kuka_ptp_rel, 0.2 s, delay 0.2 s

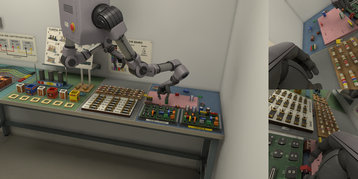R joints 27 0 62 30 -107 -100, 454 -211 59, -16 -13 -98, -31 95 -7, 13, tips 15 27 124, 22 66 126, 5 44 74, -11 40 66, -27 38 60. L joints -14 2 128 22 -82 -31, 370 215 157, 0 0 -100, -82 57 0, 18, tips 15 -30 124, 22 -63 125, 5 -63 125, -11 -40 66, -27 -38 59. Torso joints 608. Base. Camera -630 -1355 844, 54 73 -42, 81 -58 3

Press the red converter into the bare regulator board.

R: PTP_REL {A1 0.20, A2 -0.02, A3 -0.26, A4 -0.02, A5 0.10, A6 -0.04}
R: GRIP(12.6)
L: PTP_REL {A1 0.15, A2 0.05, A3 -0.08, A4 0.03, A5 -0.01, A6 0.03}
